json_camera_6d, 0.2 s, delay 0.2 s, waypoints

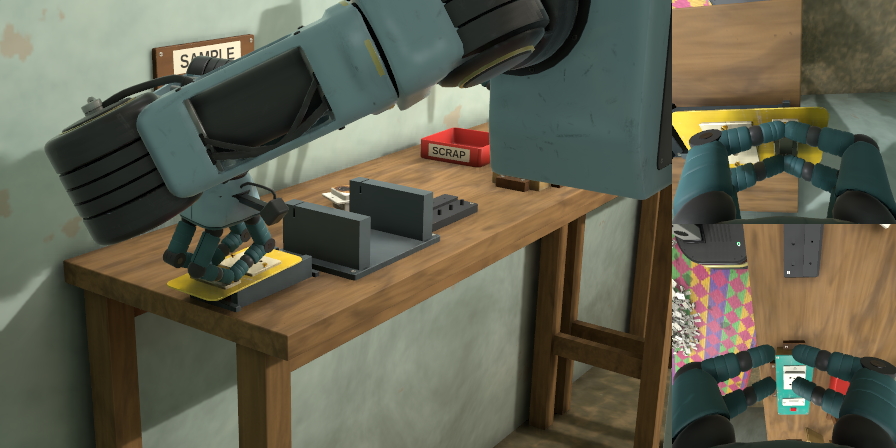R 264 -177 1500, 0 95 31, -79 -19 59, 14, tips 19 -15 109, 19 15 109, -19 15 109, -19 -15 110. L -129 65 1131, -6 91 41, -66 27 -70, 0, tips 19 7 108, 19 -5 109, -19 -5 107, -19 5 108. Base. Camera 434, 0 -95 -31
{"right": {"position": [0.264, -0.177, 1.500], "rotation": [-0.616, 0.243, -0.750, -0.788, -0.192, 0.585], "gripper": 0.014, "thumb": [0.019, -0.015, 0.109], "index": [0.019, 0.015, 0.109], "middle": [-0.019, 0.015, 0.109], "ring": [-0.019, -0.015, 0.110]}, "left": {"position": [-0.129, 0.065, 1.131], "rotation": [0.749, 0.315, -0.583, -0.659, 0.268, -0.702], "gripper": 0.000, "thumb": [0.019, 0.007, 0.108], "index": [0.019, -0.005, 0.109], "middle": [-0.019, -0.005, 0.107], "ring": [-0.019, 0.005, 0.108]}, "base": [0.000, 0.000, 0.000]}

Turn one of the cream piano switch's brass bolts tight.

{"right": {"position": [0.264, -0.177, 1.501], "rotation": [-0.615, 0.239, -0.752, -0.789, -0.192, 0.584], "gripper": 0.013, "thumb": [0.019, -0.015, 0.109], "index": [0.019, 0.015, 0.109], "middle": [-0.019, 0.016, 0.109], "ring": [-0.019, -0.015, 0.110]}, "left": {"position": [-0.123, 0.063, 1.137], "rotation": [0.495, 0.390, -0.777, -0.868, 0.182, -0.462], "gripper": 0.000, "thumb": [0.019, -0.005, 0.099], "index": [0.019, 0.010, 0.093], "middle": [-0.019, 0.010, 0.094], "ring": [-0.019, -0.010, 0.094]}, "base": [-0.001, 0.000, 0.000]}
